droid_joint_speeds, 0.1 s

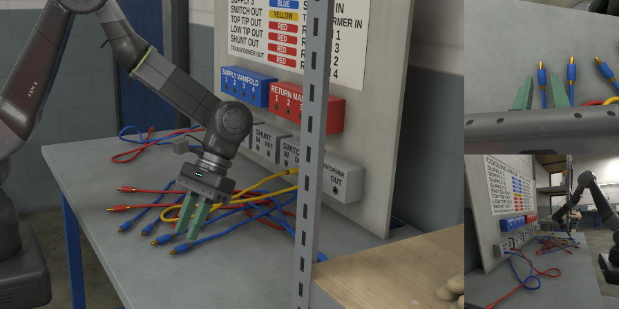R joints 22 41 87 -18 76 151, 406 -276 42, -47 -14 -87, -27 96 0, 25. Torso joints 366. Base. Camera 60 -1128 498, 44 84 -31, 89 -46 1

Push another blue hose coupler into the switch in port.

[0.05, 0.08, 0.08, 0.03, -0.19, -0.03, 0.77, 0.000, 0.000, 0.000, 0.00]
